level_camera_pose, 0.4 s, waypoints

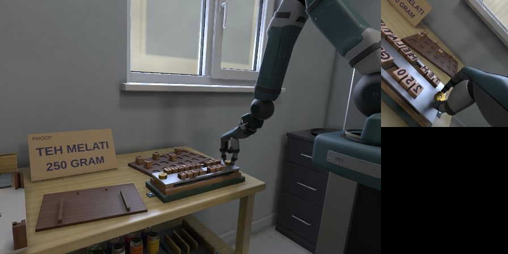R 158 298 884, 0 100 -1, -60 1 80, 13, tips 17 27 125, 15 67 126, 7 44 70. Base. Camera 365, 1 20 98, 100 -5 0
R540574471500600499440501580013t500500500i500500500m500500500 B500500500

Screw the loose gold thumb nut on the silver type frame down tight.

R539574471500600499440501580012t484502499i516498500
